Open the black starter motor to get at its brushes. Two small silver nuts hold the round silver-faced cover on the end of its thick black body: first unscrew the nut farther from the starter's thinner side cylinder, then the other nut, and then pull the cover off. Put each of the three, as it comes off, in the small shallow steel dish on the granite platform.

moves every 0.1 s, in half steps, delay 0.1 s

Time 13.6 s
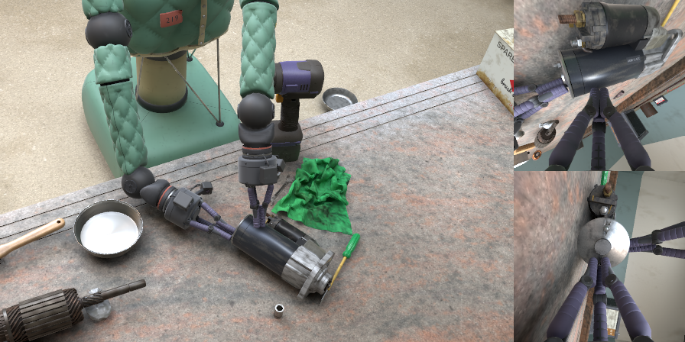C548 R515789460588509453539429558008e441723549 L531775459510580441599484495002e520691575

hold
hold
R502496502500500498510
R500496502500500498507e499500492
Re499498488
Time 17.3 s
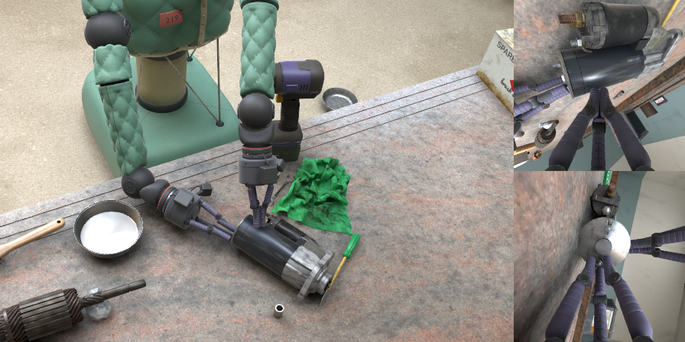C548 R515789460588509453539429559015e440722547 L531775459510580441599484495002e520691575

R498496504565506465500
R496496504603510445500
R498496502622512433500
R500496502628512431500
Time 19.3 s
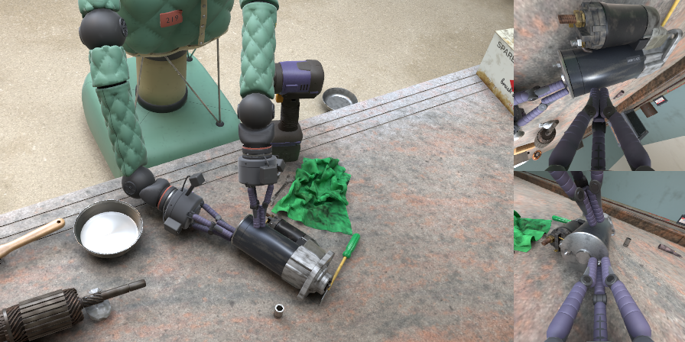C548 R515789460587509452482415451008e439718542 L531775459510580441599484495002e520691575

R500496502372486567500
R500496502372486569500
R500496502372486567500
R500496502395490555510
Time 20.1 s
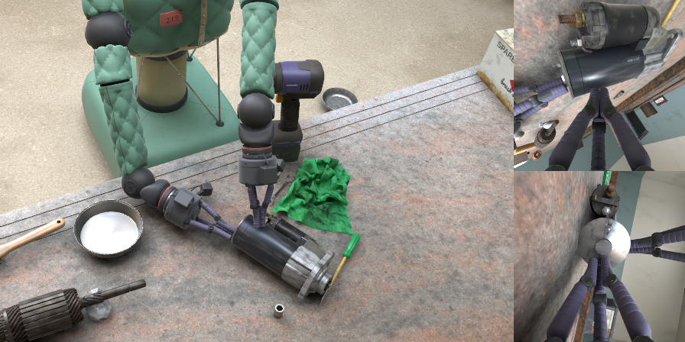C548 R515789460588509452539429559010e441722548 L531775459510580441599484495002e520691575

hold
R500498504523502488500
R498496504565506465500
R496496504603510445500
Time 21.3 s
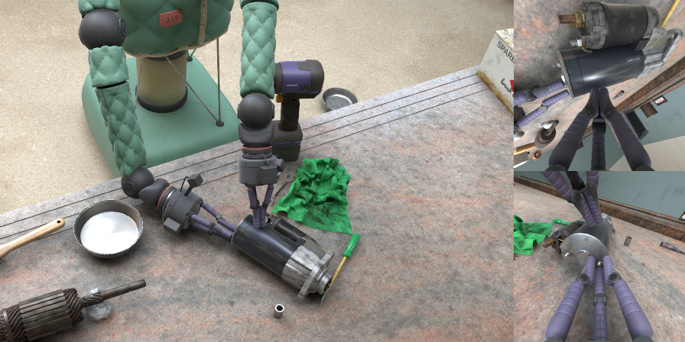C548 R515789460588509453466442426015e439717541 L531775459510580441599484495002e520691575

hold
R500496502
hold
R500496502475498513500
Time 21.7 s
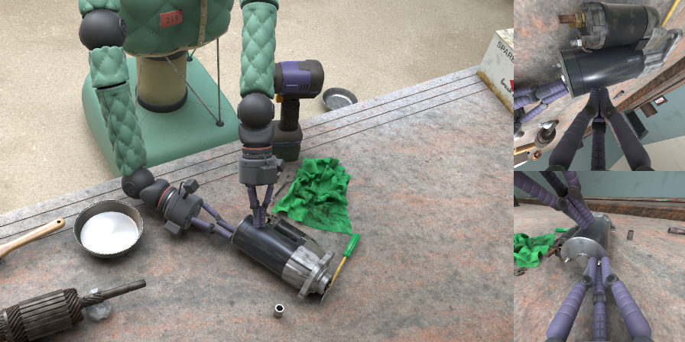C548 R515789460588509453464447423008e439717541 L531775459510580441599484495002e520691575

R500496502435494535500
R500496502397490555500
R500496502378488565500
R500496502372486567500
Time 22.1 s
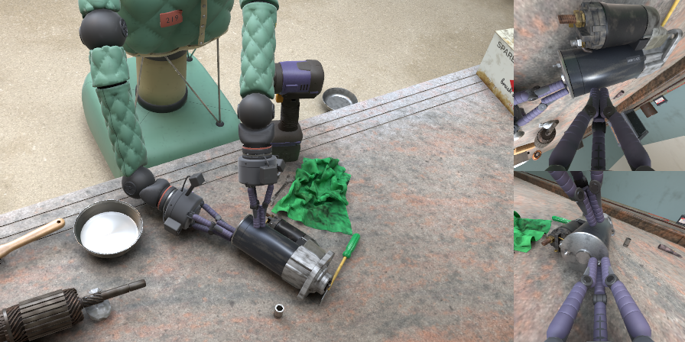C548 R515789460588509452482415451008e439718542 L531775459510580441599484495002e520691575

R500496502372486569500
R500496502372486569500
R500496502372486569500
R500496502395488555510e504518518
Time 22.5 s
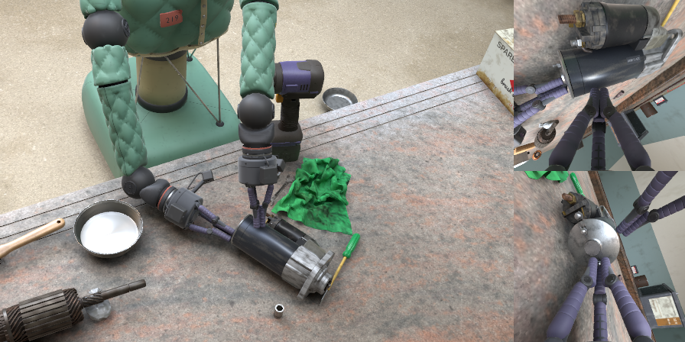C548 R515789460588509453524407526008e440721546 L531775459510580441599483495002e520691575

R500496502437494533507
hold
hold
hold
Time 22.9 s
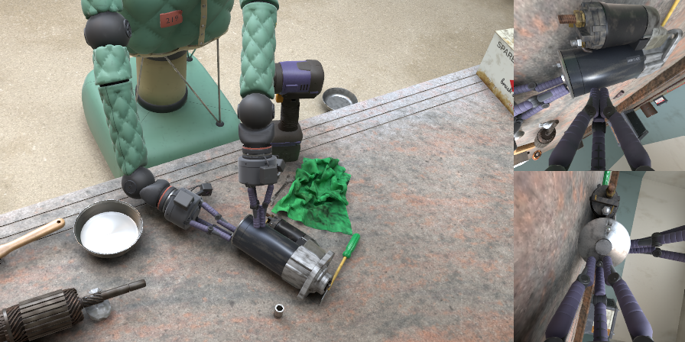C548 R515789460588509453539429559018e440722547 L531775459510580441599484495002e520691575

hold
R500496504523502488500
R498496504565506465500
R496496504603510445500
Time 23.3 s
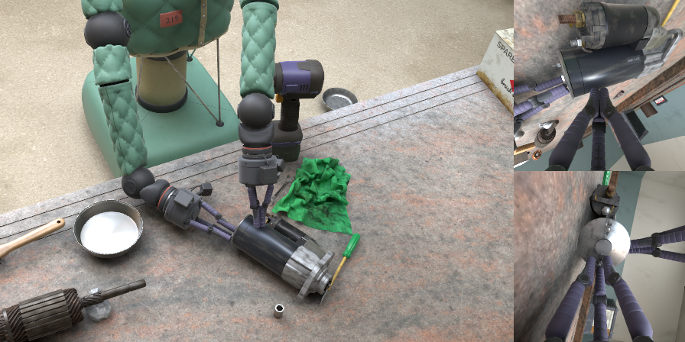C548 R515789460588509453536423553015e440721546 L531775459510580441599484495002e520691575

R498496502622512435500
R500496502626512433500
R500496502628512433500
R502498502628512431500
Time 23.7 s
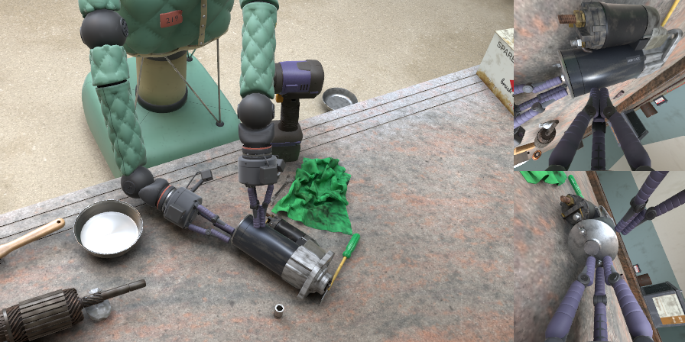C548 R515789460588509453501401484015e439718542 L531775459510580441599484495002e520691575

R502496500628514431500
R504496500605510445485
R504496500563506467500
hold
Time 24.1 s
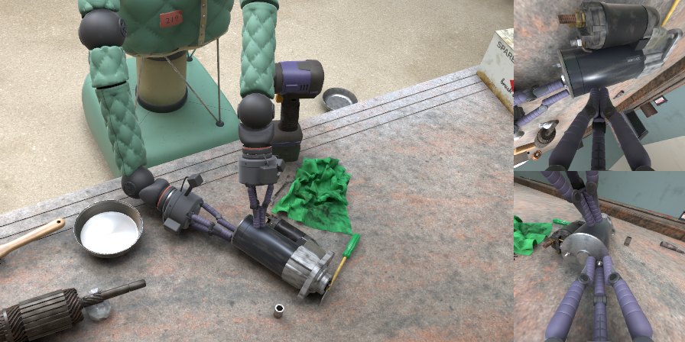C548 R515789460588509453466442426015e439717540 L531775459510580441599484495002e520691575

hold
R500496502
hold
R500496502475498513500
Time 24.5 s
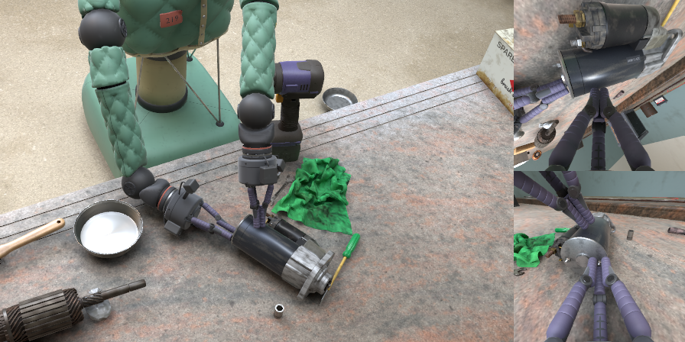C548 R515789460588509453464447423009e439717540 L531775459510580441599484495002e520691575

R500496502433494535500
R500496502397490555500
R500496502378488565500
R500496502374486567500
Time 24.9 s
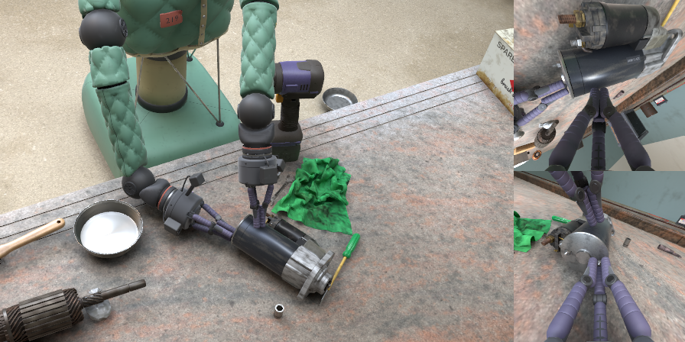C548 R515789460587509452482415451008e439718542 L531775459510580441599484495002e520691575

R500496502372486569500
R500496502372486569500
R500496502372486569500
R500496502395488555500
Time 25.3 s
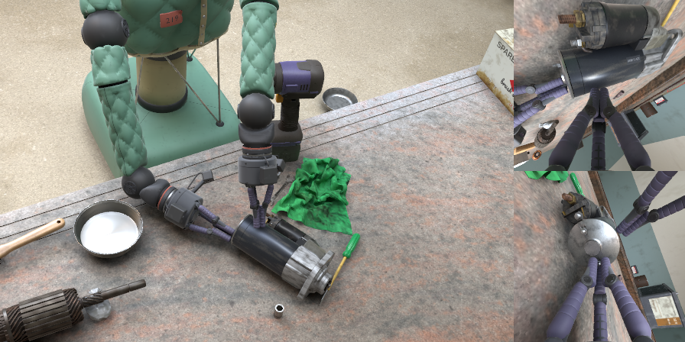C548 R515789460588509453524407526008e440721545 L531775459510580441599484495002e520691575

R500496502437494533500
hold
hold
hold
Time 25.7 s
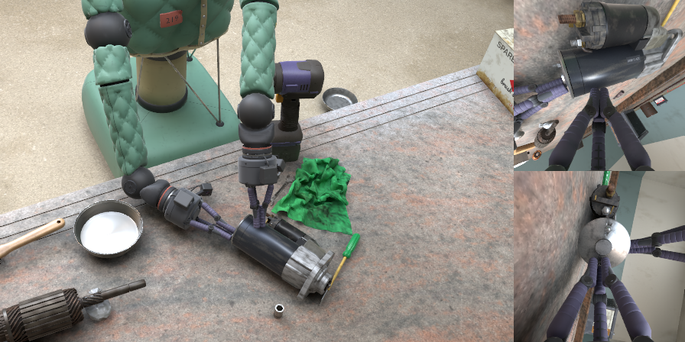C548 R515789460588509452539429559008e440722547 L531775459510580441599484495002e520691575

hold
R500496502500498500510
R500496502500498500507
hold
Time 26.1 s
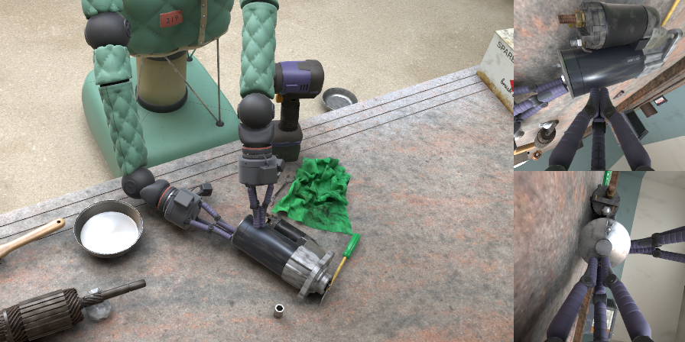C548 R515789460588509453539429559008e440722547 L531775459510580441599484495002e520691575

hold
hold
hold
R500496504523504488500
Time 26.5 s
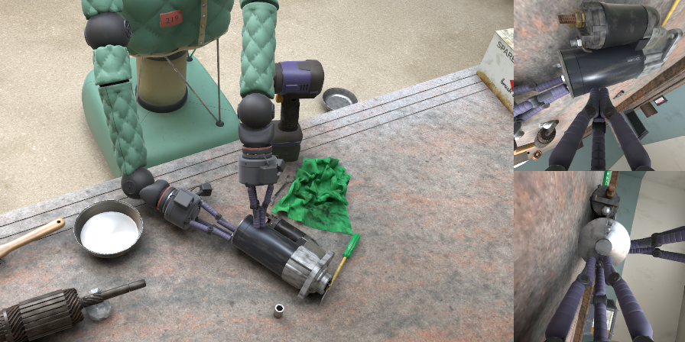C548 R515789460588509453538429559015e440722547 L531775459510580441599484495002e520691575

R498496504565508465500
R498496504603510445500
R498496502620512436500
R498496502626512433500
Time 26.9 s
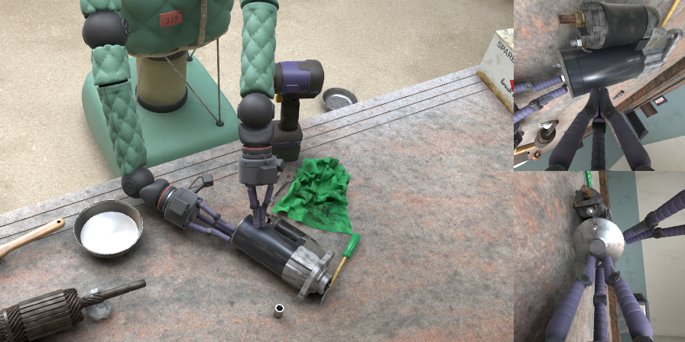C548 R515789460588509453517402513015e439719544 L531775459510580441599484495002e520691575

R500498504628512433500
R502496502628512431500
R504496500628512433500
R504496498603510445485
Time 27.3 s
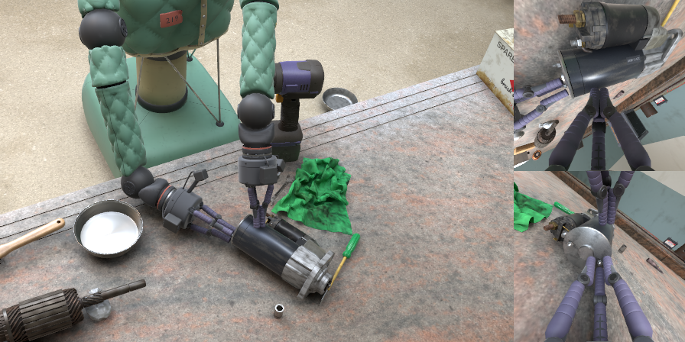C548 R515789460588509453475424440015e439717541 L531775459510580441599484495002e520691575

R502496500563506467500
hold
hold
hold
